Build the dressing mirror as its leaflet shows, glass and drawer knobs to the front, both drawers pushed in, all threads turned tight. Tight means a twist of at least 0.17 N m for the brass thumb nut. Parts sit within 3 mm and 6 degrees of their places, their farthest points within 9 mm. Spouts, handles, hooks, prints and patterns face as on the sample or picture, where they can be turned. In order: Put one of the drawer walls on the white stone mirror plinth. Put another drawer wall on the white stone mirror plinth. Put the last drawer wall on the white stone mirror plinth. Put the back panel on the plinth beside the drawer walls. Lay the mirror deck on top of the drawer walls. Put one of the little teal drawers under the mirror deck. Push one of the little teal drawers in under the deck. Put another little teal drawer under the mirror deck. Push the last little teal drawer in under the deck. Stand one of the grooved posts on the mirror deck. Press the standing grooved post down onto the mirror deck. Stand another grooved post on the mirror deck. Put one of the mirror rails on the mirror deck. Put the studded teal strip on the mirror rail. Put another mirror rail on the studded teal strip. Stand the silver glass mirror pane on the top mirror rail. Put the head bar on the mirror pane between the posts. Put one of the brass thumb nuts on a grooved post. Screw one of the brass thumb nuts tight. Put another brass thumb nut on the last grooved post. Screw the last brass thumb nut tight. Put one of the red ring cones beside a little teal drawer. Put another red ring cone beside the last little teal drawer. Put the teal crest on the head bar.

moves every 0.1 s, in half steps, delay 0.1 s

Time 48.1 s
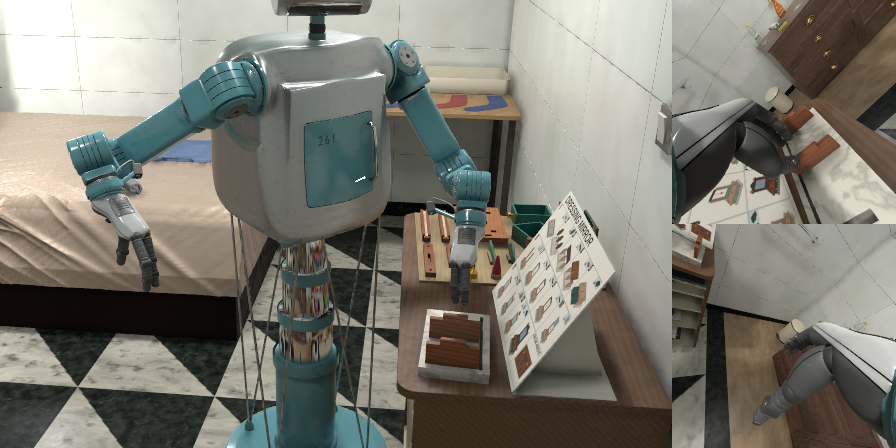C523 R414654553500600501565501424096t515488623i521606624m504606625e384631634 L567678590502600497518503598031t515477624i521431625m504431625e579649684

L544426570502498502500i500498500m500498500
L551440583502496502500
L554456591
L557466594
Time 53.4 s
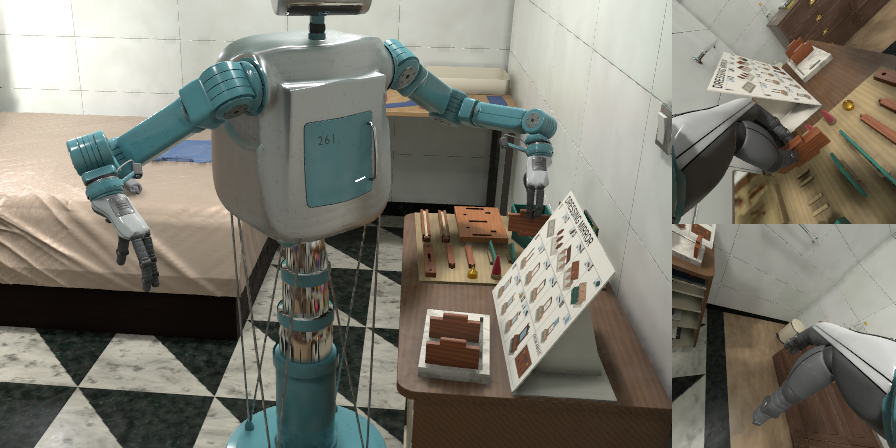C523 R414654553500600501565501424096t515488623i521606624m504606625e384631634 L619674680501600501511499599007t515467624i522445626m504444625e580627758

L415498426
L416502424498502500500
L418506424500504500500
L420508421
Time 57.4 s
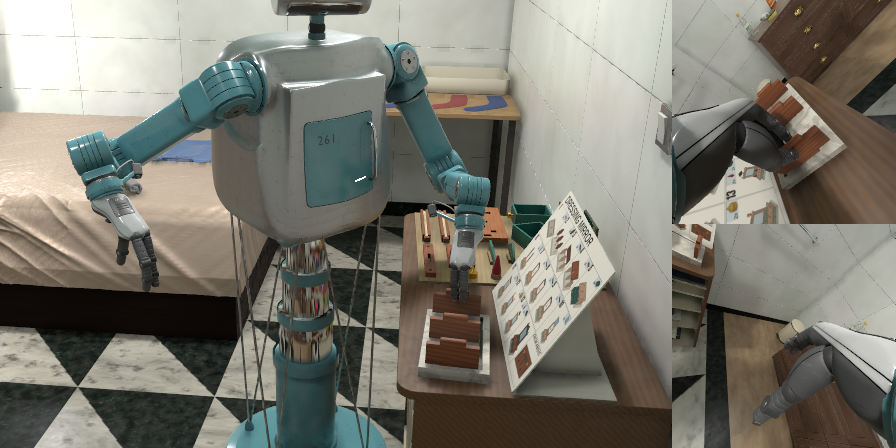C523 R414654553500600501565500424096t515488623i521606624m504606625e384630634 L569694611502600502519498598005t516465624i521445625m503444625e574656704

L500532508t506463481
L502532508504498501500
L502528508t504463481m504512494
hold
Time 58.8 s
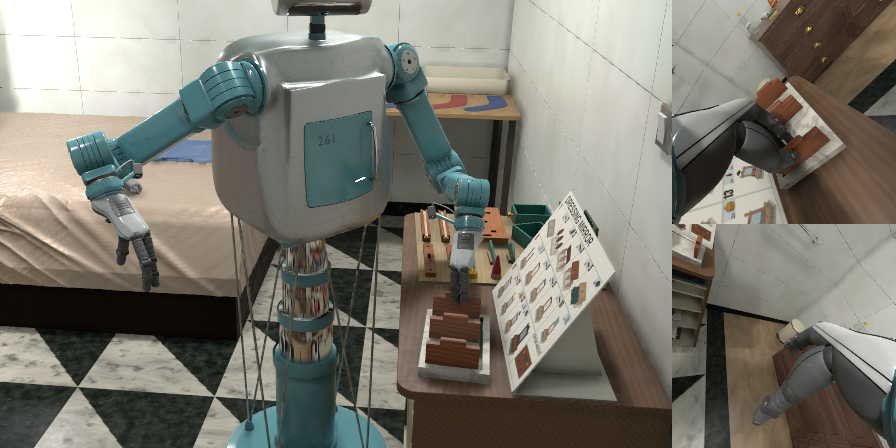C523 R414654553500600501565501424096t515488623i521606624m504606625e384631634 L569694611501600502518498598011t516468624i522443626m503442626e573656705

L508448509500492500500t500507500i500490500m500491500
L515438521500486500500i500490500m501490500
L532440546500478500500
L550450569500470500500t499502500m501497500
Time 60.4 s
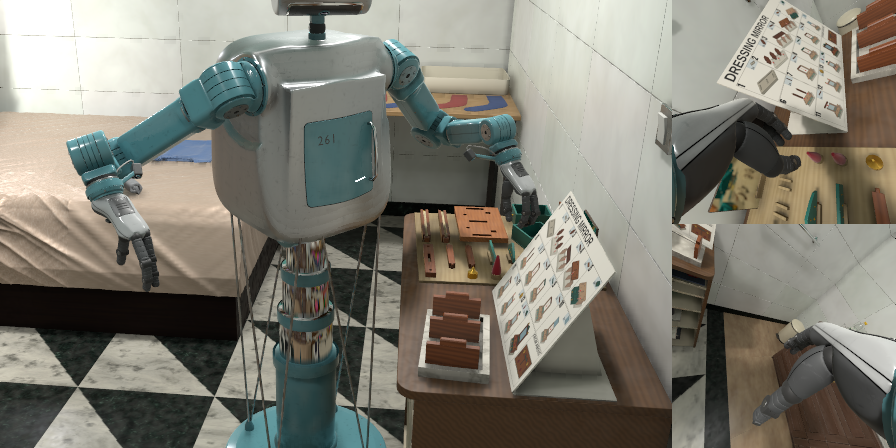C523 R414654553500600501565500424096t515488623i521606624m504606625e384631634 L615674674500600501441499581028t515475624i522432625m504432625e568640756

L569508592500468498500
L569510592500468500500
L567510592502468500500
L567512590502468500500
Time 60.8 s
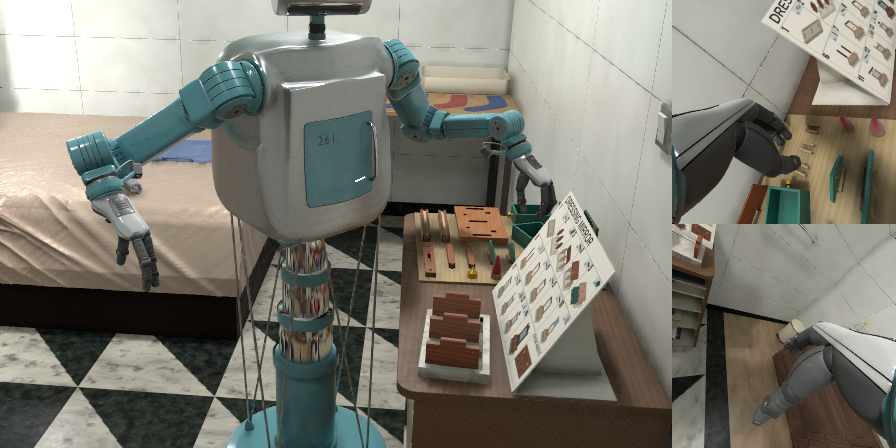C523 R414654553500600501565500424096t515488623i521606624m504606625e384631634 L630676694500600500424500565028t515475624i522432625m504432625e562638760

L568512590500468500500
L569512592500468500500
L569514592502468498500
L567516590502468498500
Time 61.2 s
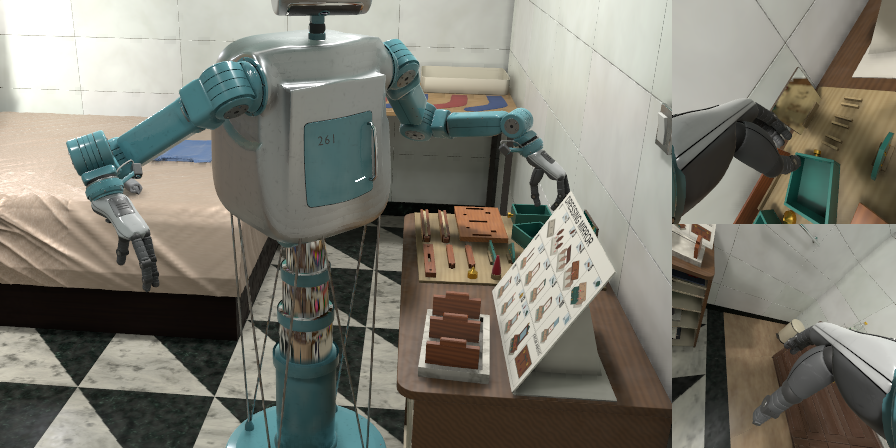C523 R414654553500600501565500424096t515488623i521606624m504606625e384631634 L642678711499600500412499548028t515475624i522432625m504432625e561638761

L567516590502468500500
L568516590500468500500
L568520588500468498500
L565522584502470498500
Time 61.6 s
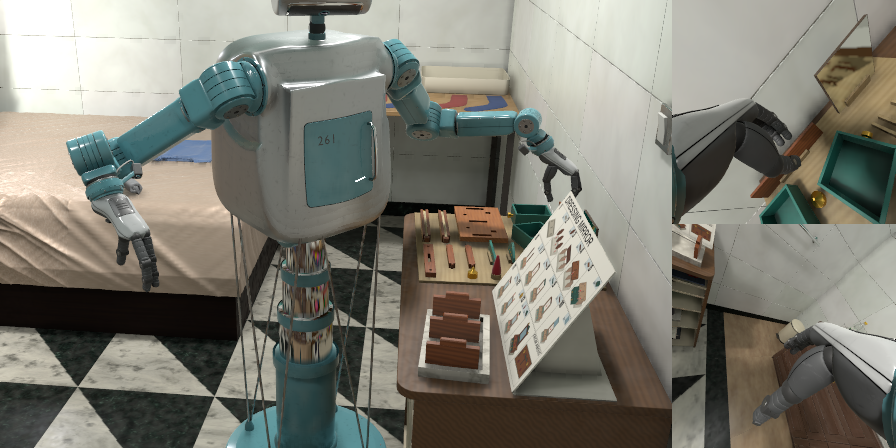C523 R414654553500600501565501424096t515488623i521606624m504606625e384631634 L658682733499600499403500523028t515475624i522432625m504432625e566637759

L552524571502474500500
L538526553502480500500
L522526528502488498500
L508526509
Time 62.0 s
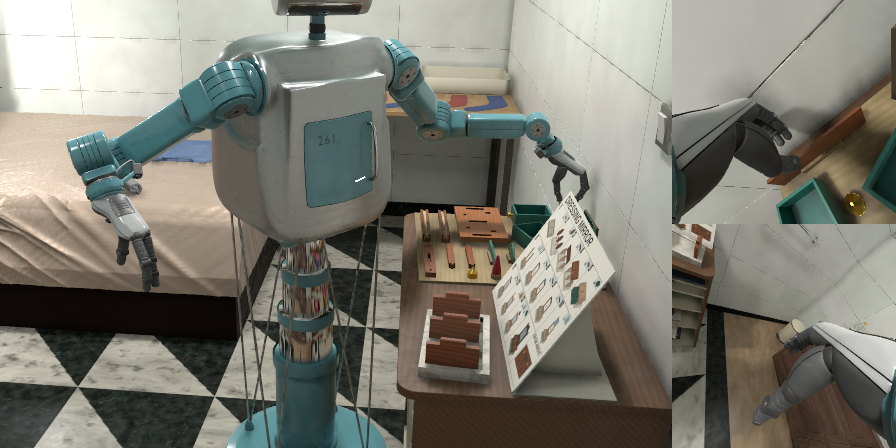C523 R414654553500600501565501424096t515488623i521606624m504606625e384631634 L667688744500600500400500508028t515475624i522432625m504432625e572636757

L500518498
hold
hold
hold
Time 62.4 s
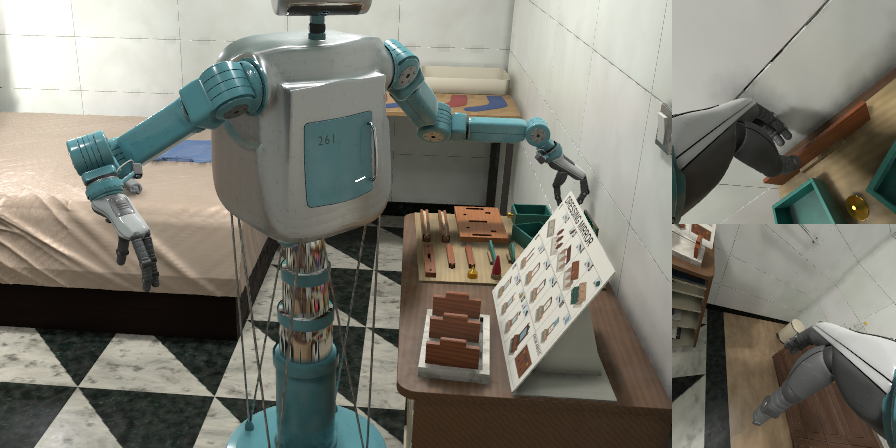C523 R414654553500600501565501424096t515488623i521606624m504606625e384631634 L667690744500600500400500508028t515475624i522432625m504432625e571637756

hold
L500514500t500495500i500504500m500504500
L498530500
L498534498m500504500
L500528498t500496500i500504500m500504500
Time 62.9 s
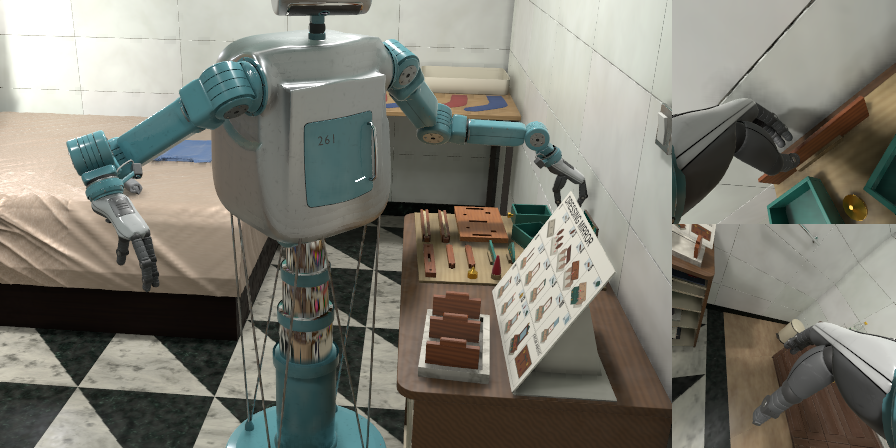C523 R414654553500600501565501424096t515488623i521606624m504606625e384631634 L667694744500600500400500508020t515471624i521435625m504435625e571638755

L500518498m500504500
L500512500t500497500i500504500m500504500
Lt500496500i500504500m500504500
L500504500i500504500m500504500
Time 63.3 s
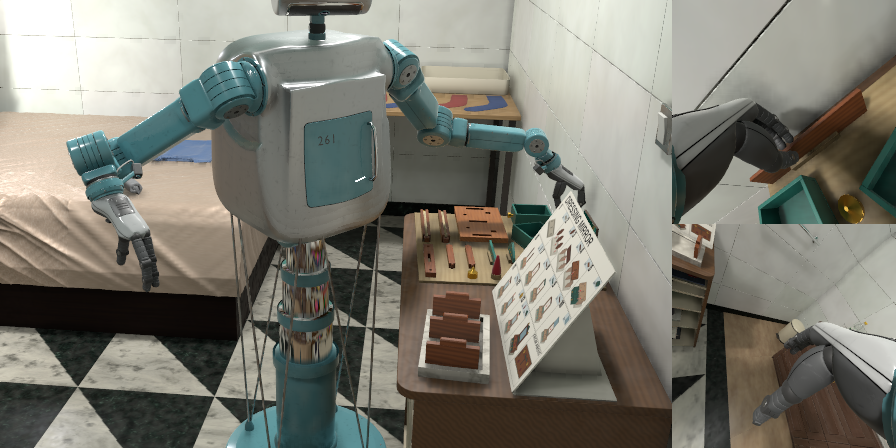C523 R414654553500600501565501424096t515488623i521606624m504606625e384631634 L667697744500600500400500508011t515466624i521440625m504441625e572639754

Lt500496500i500504500m500504500
L500502500t500496500i500504500m500505500
Lt500496500i500504500m500505500
Lt500501500i500505500m500499500
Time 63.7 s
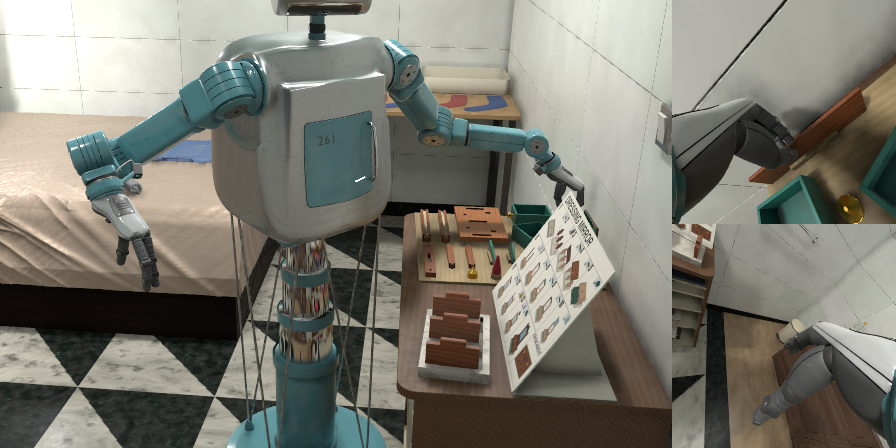C523 R414654553500600501565501424096t515488623i521606624m504606625e384631634 L667698744500600500400500508003t515463625i522445625m504445626e572639753

Lt500498499i499501499m500501499
Lt501492497i499503498m500502498
Lt501487496i499505497m500504498
Li500506498
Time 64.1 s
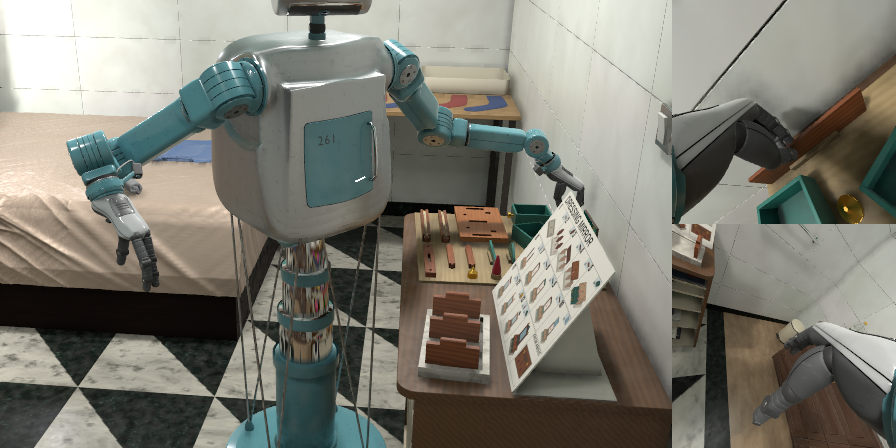C523 R414654553500600501565501424096t515488623i521606624m504606625e384631634 L667698744500600500400500508002t515462624i521445625m504445625e572639753

L500500500m500504499
hold
L500498500i499507497
L500486500
L498470500500502502500
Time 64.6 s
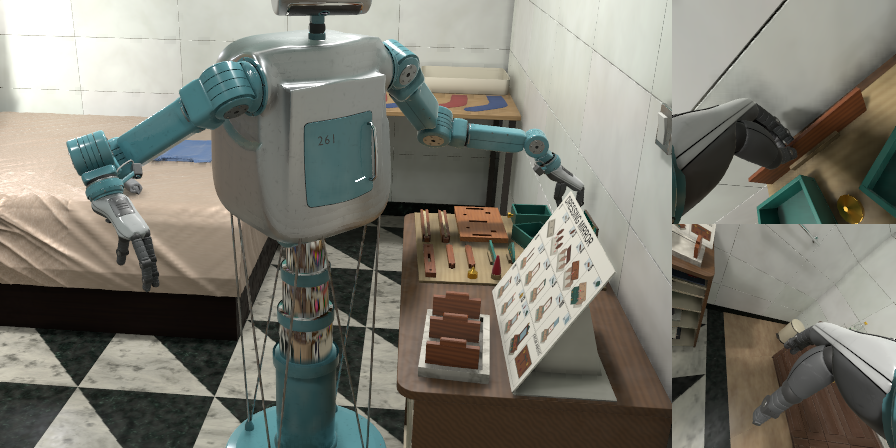C523 R414654553500600501565501424096t515488623i521606624m504606625e384631634 L667698744500600500400500508002t515462624i521445625m504445625e572639753

L493448495500508502500
L485434489500512502500
L465430471500516502500
L444438451500520502500
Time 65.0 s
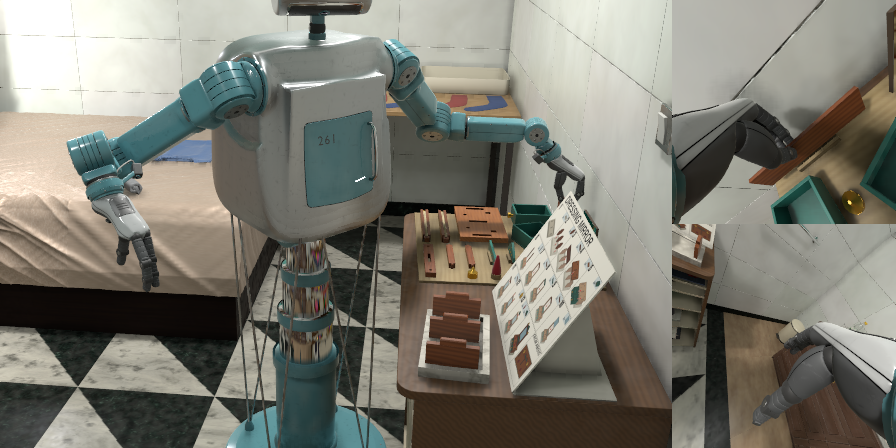C523 R414654553500600501565501424096t515488623i521606624m504606625e384631634 L664686742499600501401499514002t515462624i521446625m504446625e569636759

L433452435501518504500
L429462425501516504500
L427472420501514504500
L428480415500512502500
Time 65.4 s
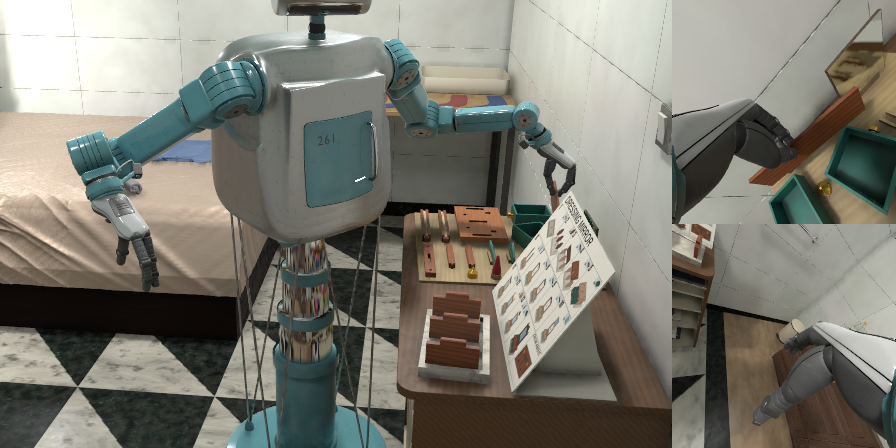C523 R414654553500600501565501424096t515488623i521606624m504606625e384631634 L652677730498600502403498525001t515462624i521446625m504446625e563636762

L432484410501510504500
L432488410501510504500e497506497
L435488410501510504500
L435490408501510504500
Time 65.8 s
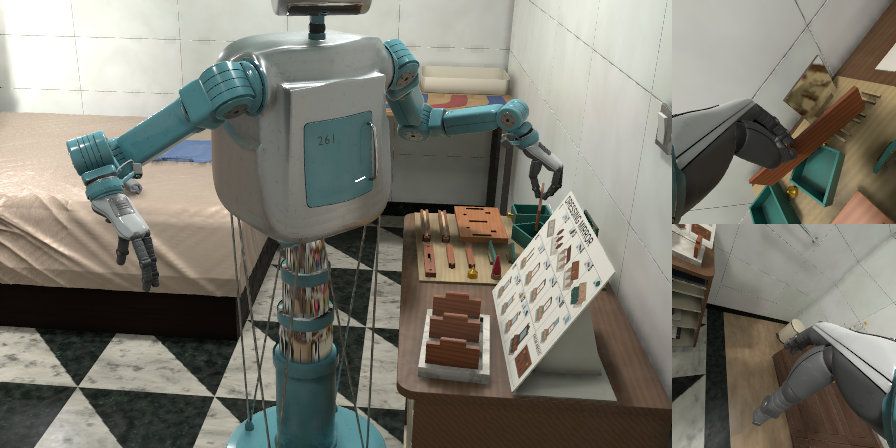C523 R414654553500600501565501424096t515488623i521606624m504606625e384631634 L637673712497600503406496533001t515462624i521446625m504446625e559638761

L439492407501508504500
L441494406501508504500
L442494404502508502500i500506498m501505498
L444496404502508502500
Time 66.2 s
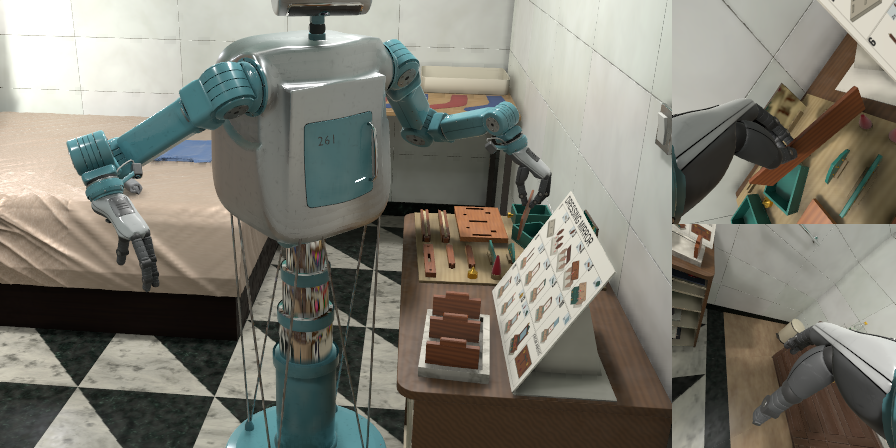C523 R414654553500600501565501424096t515488623i521606624m504606625e383631634 L624672692495600505408493539001t515462624i521446625m504446625e564641757

L444496404501508504500
L446498401501508504500
L447498399501506504500
L449500398501506504500
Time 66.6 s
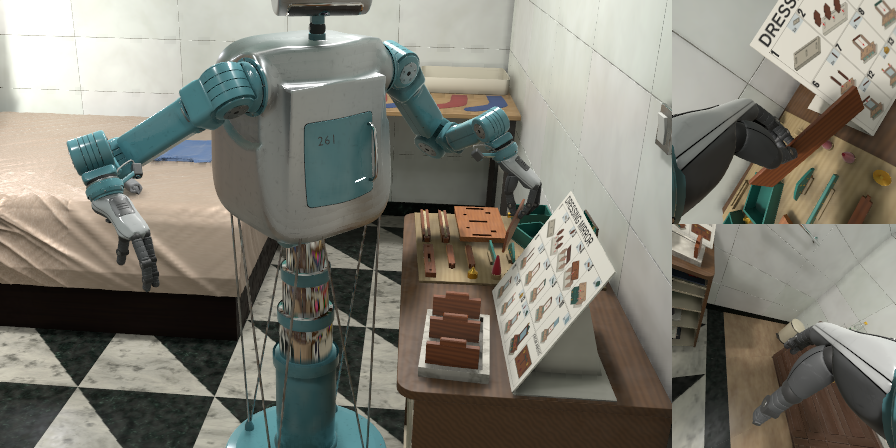C523 R414654553500600501565501424096t515488623i521606624m504606625e383631634 L612671672494600507410491544001t516462624i522445625m505446625e573646745

L452500400503506503500
L452502400503504503500
L453502398501502504500
L455502395501502504500
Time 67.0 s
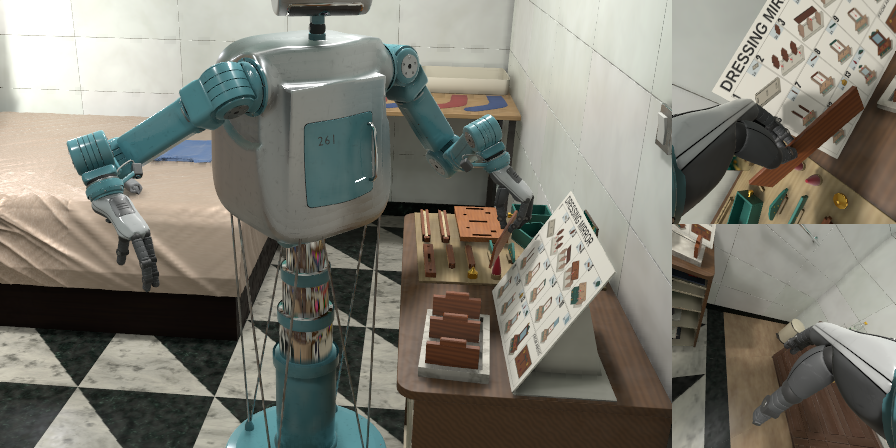C523 R414654553500600501565501424096t515488623i521606624m504606625e383631634 L602671650492599509412488546001t516462624i522445625m505446625e578652722

L459504394500500502500
L461506396502496502500
L463506395502492502500
L465506395501490504500
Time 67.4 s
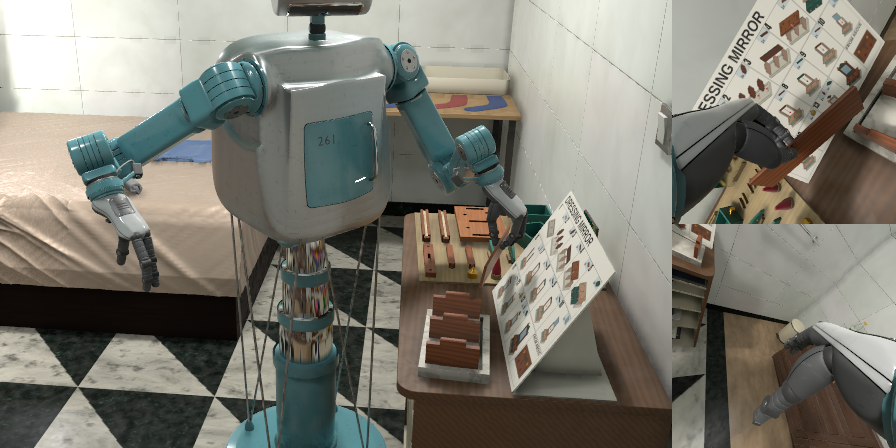C523 R414654553500600501565501424096t515488623i521606624m504606625e383631634 L593672628490599511412486545001t516462624i522445625m505446625e576655698

L467508395501486504500e487472403
L471510394500480502500e488464404
L478512398500476502500
L482516408500474502500
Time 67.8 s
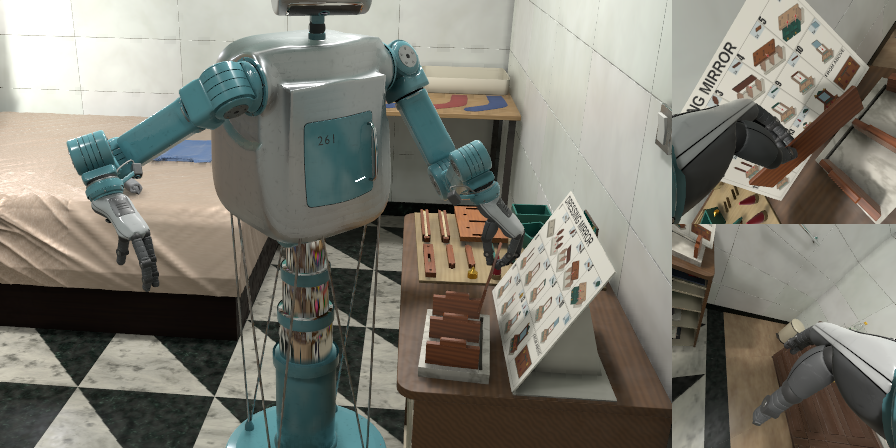C523 R414654553500600501565501424096t515488623i521606624m504606625e384631634 L586674602486598512407483533001t516462624i522445625m505446625e570647671

L488522433498478500500e477468440
L493532459498484500500e495476468
L500548482e510488492
L501558496498496500500e510500506
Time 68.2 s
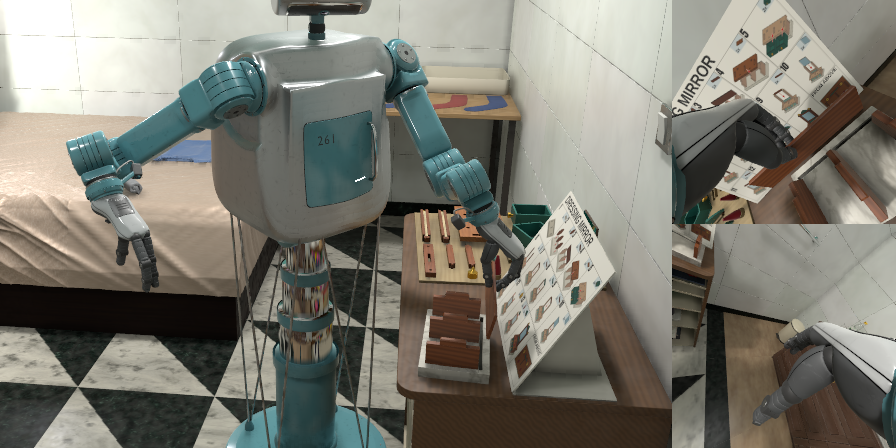C523 R414654553500600501565501424096t515488623i521606624m504606625e384630634 L583680590484598510404482520001t516462624i522445625m505446625e568642662

L502550502
L500536502
L500518500
hold
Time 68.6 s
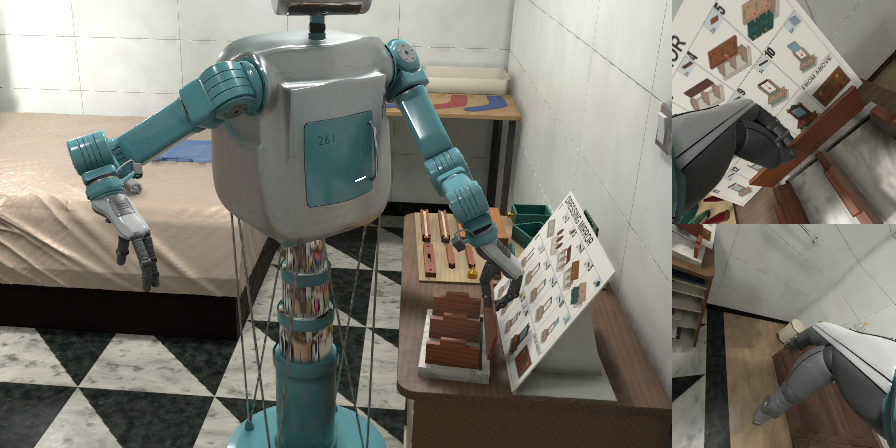C523 R414654553500600501565501424096t515488623i521606624m504606625e384630634 L583688589484598509403483519001t516462624i522445625m505446625e568643663

hold
hold
hold
L496504499498508500500
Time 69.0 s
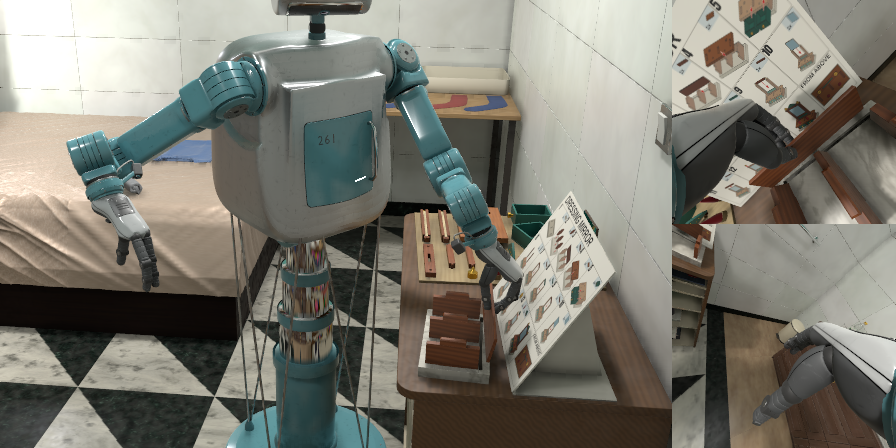C523 R414654553500600501565501424096t515488623i521606624m504606625e384630634 L583689589484598509403483519001t516462624i522445625m505446625e568643663

L491508498498512498500
L490510500498510498500
L492508502
L494508501
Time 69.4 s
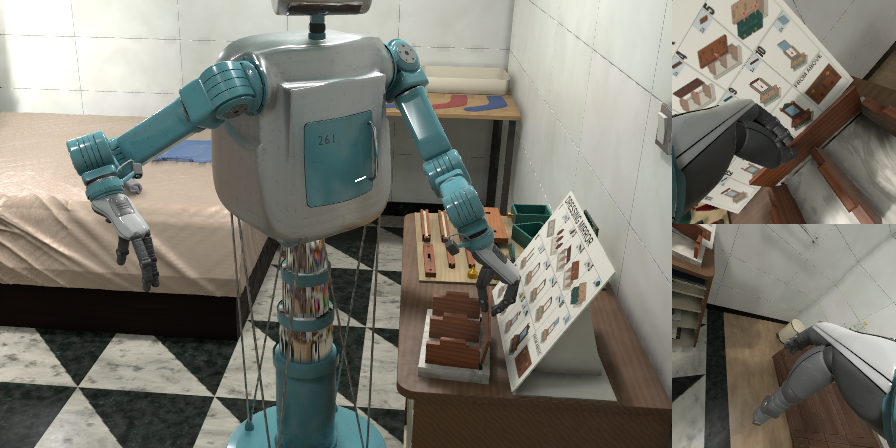C523 R414654553500600501565501424096t515488623i521606624m504606625e384630634 L582691589485599509405484525001t516462624i522445625m505446625e568644665

L496506501
L498508500t499490497m500505497
L500508500
L500508500
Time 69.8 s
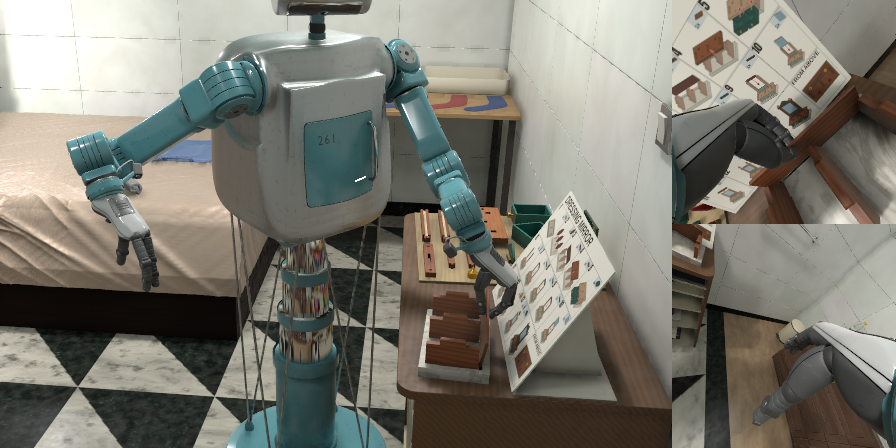C523 R414654553500600501565501424096t515488623i521606624m504606625e384630634 L581693589485599509405484525001t515462624i522445625m505446625e567645665

L502506500
L505506497
L507504496
L497502497498500490500
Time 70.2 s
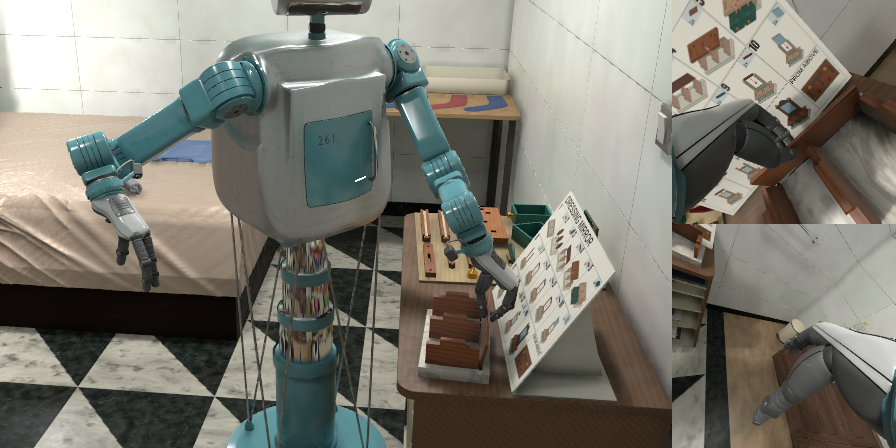C523 R414654553500600501565501424096t515488623i521606624m504606625e384630634 L582694589485599509405483525001t515462624i521446625m505446625e567645665

L487502497496500480500
L481504496493500477500
L481506498491500479500
L488508501491500488500
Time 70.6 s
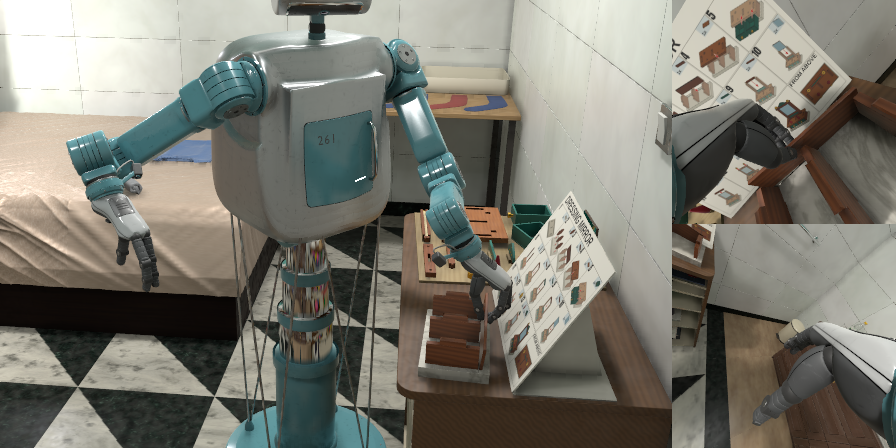C523 R414654553500600501565501424096t515488623i521606624m504606625e384630634 L580695588498600505403497526001t515462624i522445625m505446625e565646665

L497508503491500498500
L501510504494500501500
L503510503496500501500
L500510502
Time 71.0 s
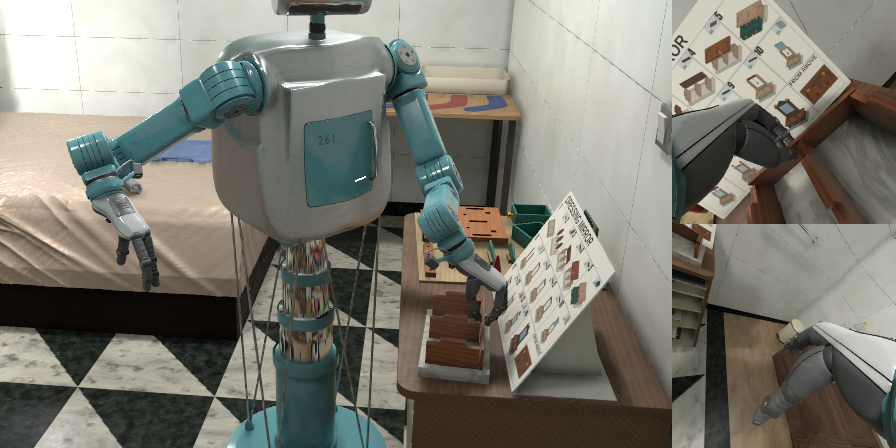C523 R414654553500600501565501424096t515488623i521606624m504606625e384630634 L579697589501600500403501525001t515462624i521445625m505446625e564649669

L500506502
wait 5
Lt500494498i500503499m500502499
Lt499500500i500501500m500501500
Lt500501500i500499500m500499500
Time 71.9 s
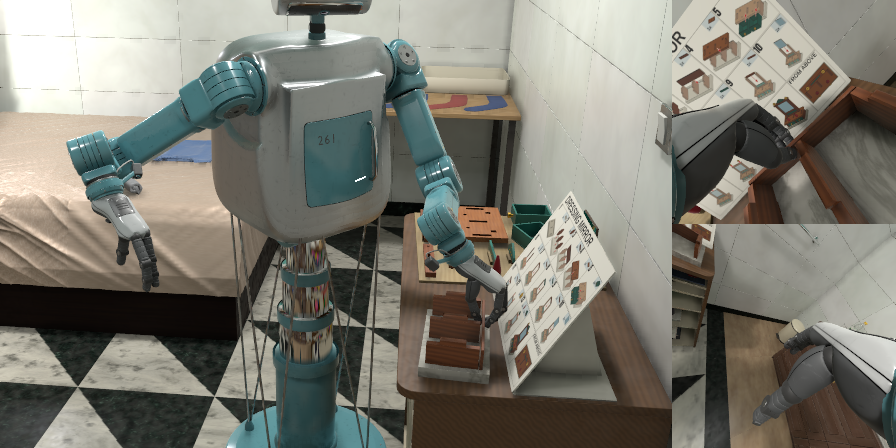C523 R414654553500600501565501424096t515488623i521606624m504606625e384630634 L579698589501600499403501526002t515463624i522445625m505446625e564649669

L500498500t500502500i500498500m500498500
L500486500t500502500i500497500m500497500
L500468500t500502500i500497500m500497500
L500448500500502500500t500508500i500492500m500491500
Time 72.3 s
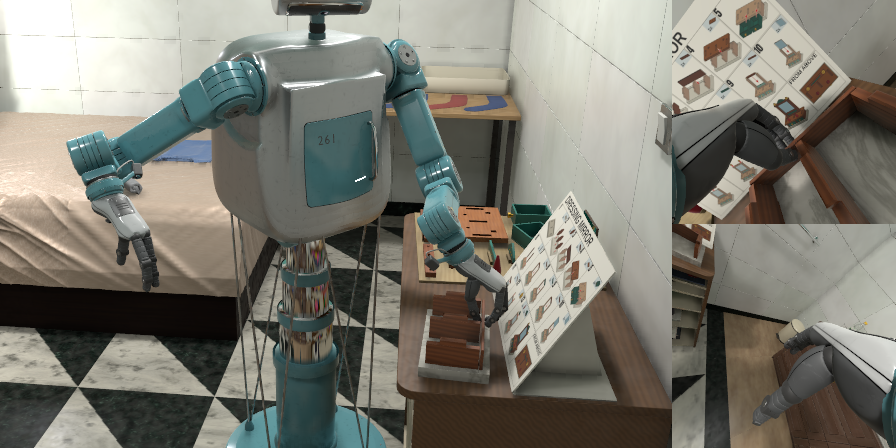C523 R414654553500600501565501424096t515488623i521606624m504606625e384630634 L579696589501600500403501526006t515465625i522443625m505444625e564649669

L503434505500508500500t500512500i500487500m500486500e525490503
L513426522501520504500t500516500i500483500m500483500e546492523
L524424544504530507500t500518500i500482500m500482500
L533432567506532509500t500518500i499482500m500482500
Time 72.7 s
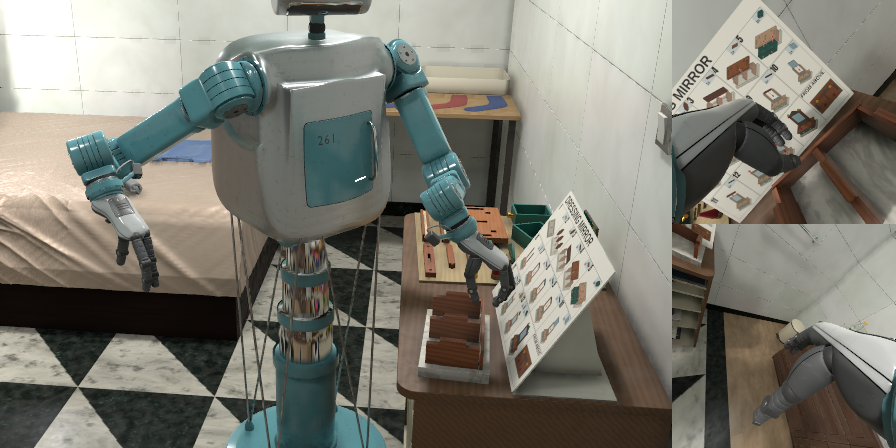C523 R414654553500600501565501424096t515488623i521606624m504606625e384630634 L581681592499600499406499535037t515479625i522427625m504427625e573647674

L538442582507530513500t500518500i499482500m500482500
L540452592509530514500t500518500i500483500m500482500
L541458595509528514500t500518498i500484499m500483500
L540466598511526514500t501513498i500489499m500487500e553482583
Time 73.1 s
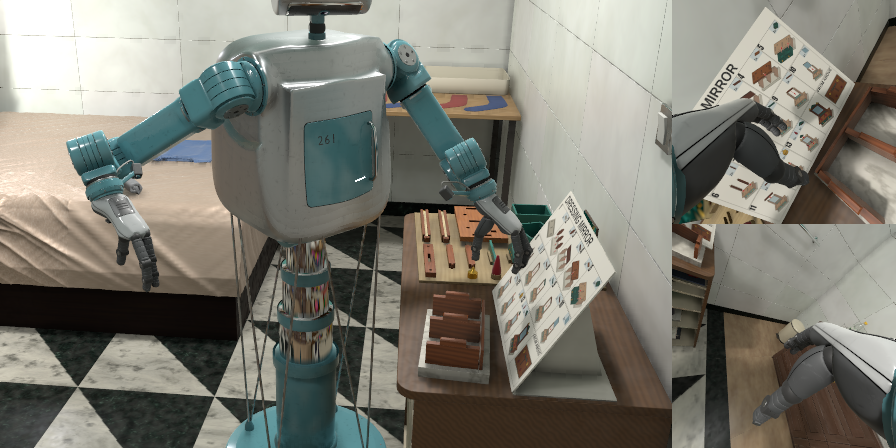C523 R414654553500600501565500424096t515488623i521606624m504606625e384630634 L587670607492600504416491553078t515500625i521406626m504407625e582647686

L538470598511524514500i500493499
L534472601511522512500t500503499
L533474603510522510500e542462597
L531478604508522509500e542446610
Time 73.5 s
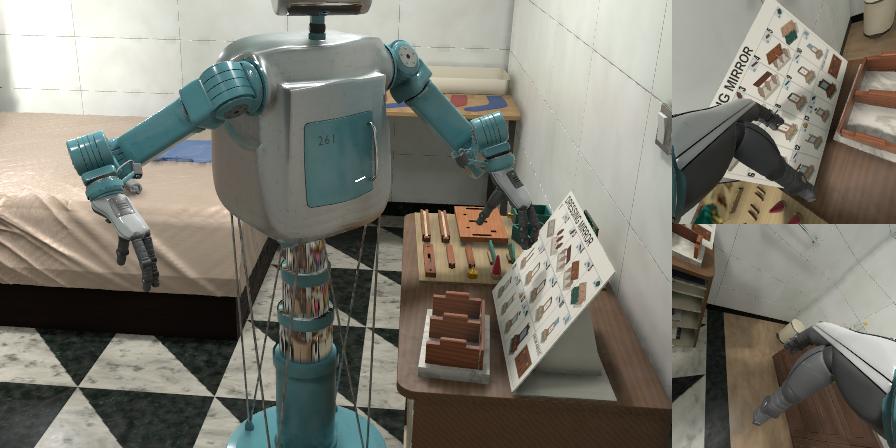C523 R414654553500600501565500424096t515488623i521606624m504606625e384631634 L595663629485598513428480566096t515512623i521395624m504394625e592643704

L529482606508520507500e529444616
L526486609505516503500
L523486608502514502500e494444624
L520490600500512500500e481442619
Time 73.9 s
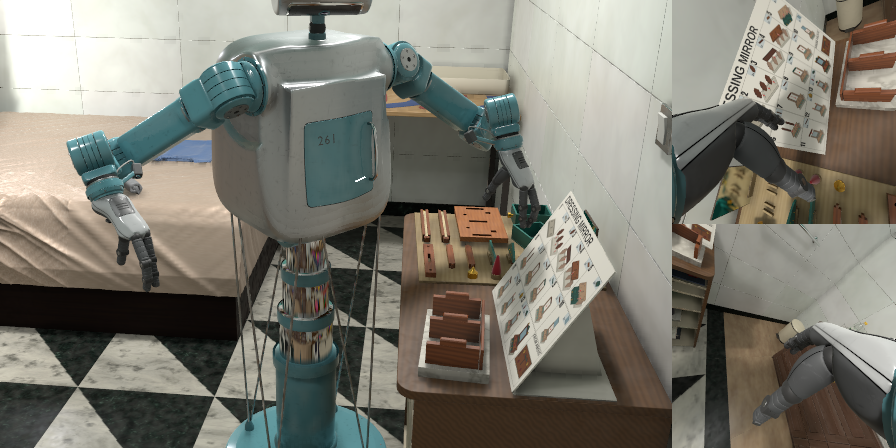C523 R414654553500600501565500424096t515488623i521606624m504606625e384630634 L601659655484597520440474576096t515513623i521395625m504394625e597628736

L516492591498510498500e463462602
L515494587497508497500e436504583
L516498591495504497500e413534572
L515504599495500497500e397540565
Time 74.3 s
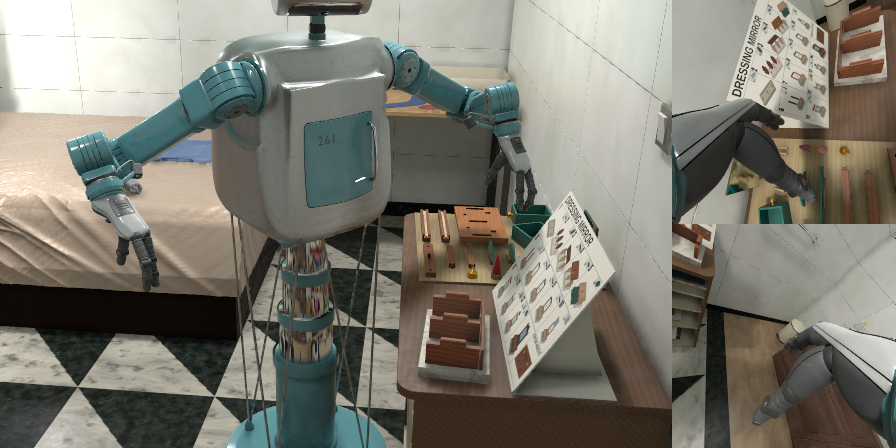C523 R414654553500600501565500424096t515488623i521606624m504606625e384631634 L604657671486597519446476581096t515513623i521395625m504394625e589625751

L513508608495496495500
L512510614492490493500
L511516616492484491500
L508524615492480491500
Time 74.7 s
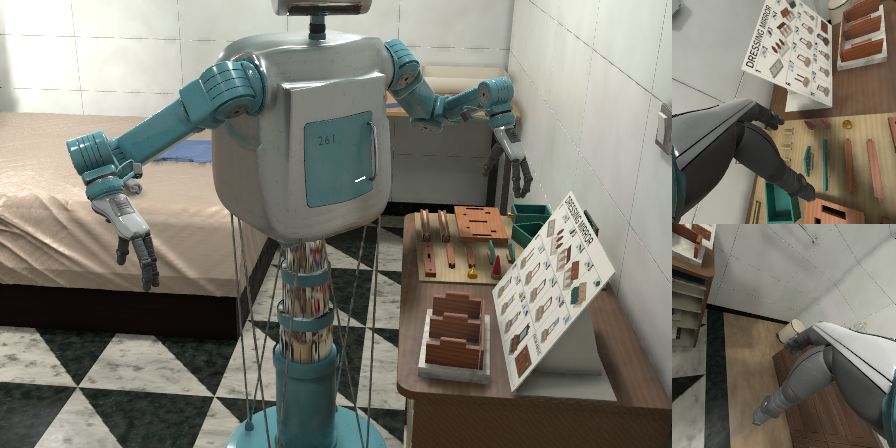C523 R414654553500600501565500424096t515488623i521606624m504606625e384631634 L607658696490599512442485580096t515513623i521395625m504394625e557635765

L506530611492474491500
L503534608492468491500
L501540600494466491500
L499546590496464493500
